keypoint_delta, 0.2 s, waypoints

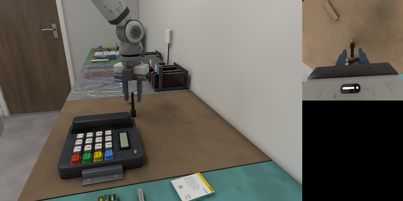R -66 263 628, 0 100 1, 97 0 -25, 37. Base. Camera 339, 0 40 92, 100 0 0

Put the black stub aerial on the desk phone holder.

R499531499501501500501501500 B500500500
